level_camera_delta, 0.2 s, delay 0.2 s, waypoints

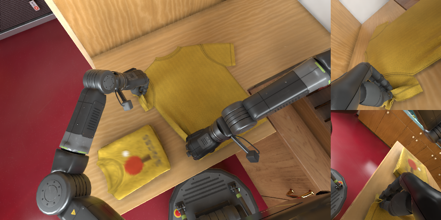R 90 705 94, 0 100 0, -87 0 -49, 0, tips 15 40 125, 23 52 126, 4 51 126, -13 47 122, -28 49 109. L -115 705 328, 0 100 0, -77 0 -64, 0, tips 14 -38 125, 21 -51 126, 4 -51 125, -12 -47 122, -28 -49 109. Base. Camera 1532, -3 94 34, 100 3 0

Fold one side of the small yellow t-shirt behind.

R502496502501499501500t504532484i496480491m501491495r500500500l500501500 L505485505500500500500t504466483i498519491m501508496r500500500l501500500 B500500500
